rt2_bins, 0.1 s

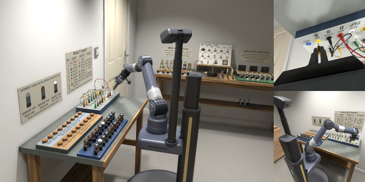R 526 -442 108, 56 -1 -83, 1 100 -1, 10. Base. Camera -168 1675 767, 21 -93 -29, -97 -23 3

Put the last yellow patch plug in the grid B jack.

0 132 127 123 128 121 128 255 128 128 128
